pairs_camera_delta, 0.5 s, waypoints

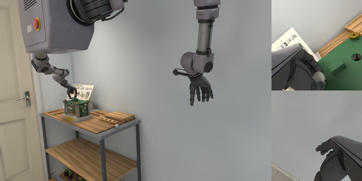R 303 53 849, 4 99 14, 66 -13 74, 96, tips 15 -12 123, 26 105 124, 5 106 125, -16 106 122, -40 102 103. L -567 62 1540, 3 99 14, -66 13 -74, 21, tips 15 -28 124, 22 -65 125, 5 -65 125, -12 -43 56, -28 -40 51. Base. Camera 453, -4 -99 -14

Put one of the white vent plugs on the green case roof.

R: position x=+0 y=+0 z=+0 | L: position x=+1 y=+15 z=+3 grip=-15 thumb thumb_x=+2 thumb_y=-16 thumb_z=-4 index index_x=-1 index_y=+9 index_z=-3 middle middle_x=+0 middle_y=+8 middle_z=-3 ring ring_x=+0 ring_y=+1 ring_z=+0 little little_x=+0 little_y=+1 little_z=+1 | base forward=+0 left=+0 turn_left=+0.0
